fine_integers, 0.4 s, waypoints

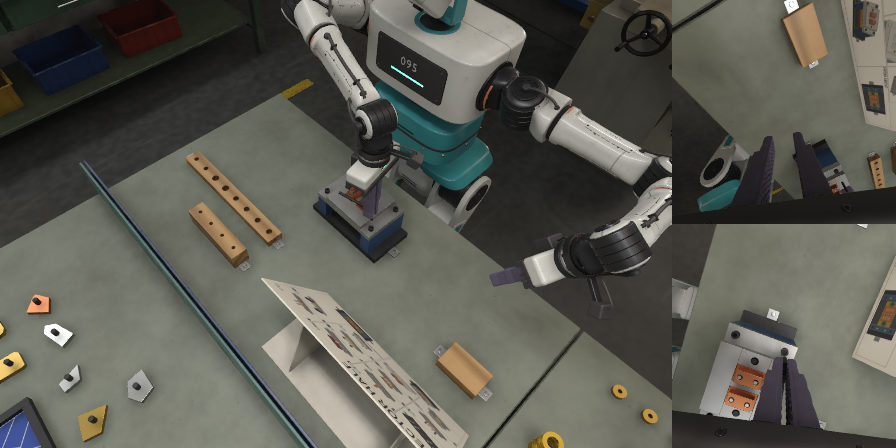R 391 140 159, 1 5 -100, 98 20 2, 6. L 340 449 208, 0 -42 -91, 94 -31 14, 26. Base. Camera 869 543 983, -39 -42 -82, -74 67 1
39067,14010,15856,-19675,-24224,-661,555,33964,44872,20791,22663,15874,-3517,2596,0,0,0

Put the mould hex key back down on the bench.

39466,13142,17142,-12695,-28896,-2177,0,33958,44861,20799,22664,15876,-3513,2595,-1,-8,-5
